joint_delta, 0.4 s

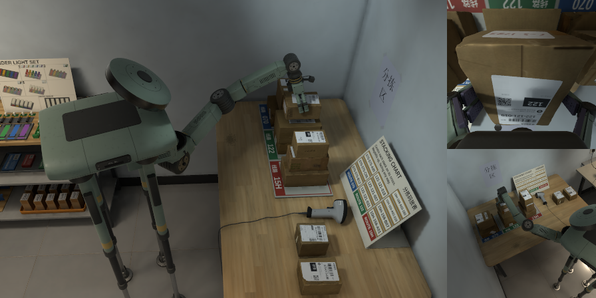R joints -35 105 68 47 92 98 5, 923 101 279, 29 -11 -95, 34 94 0, 119. Torso joints 585. Base. Camera -15 -1185 1438, 27 67 -69, 93 -38 -1

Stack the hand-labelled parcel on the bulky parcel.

R479482501540501489485494 B500500500
